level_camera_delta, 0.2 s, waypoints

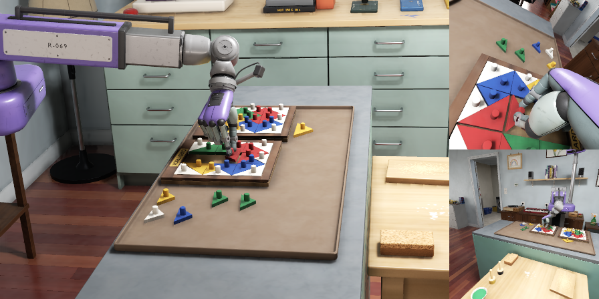R -26 640 1622, 19 98 -4, -46 6 -89, 0, tips 16 39 122, 16 62 122, 7 33 73, -8 29 67, -17 31 59. Base. Camera 688, -2 37 93, 100 6 0

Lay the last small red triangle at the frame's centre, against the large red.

R503502499503500514500t501508497i501494499m500500500r500500499l501500501 B500500500
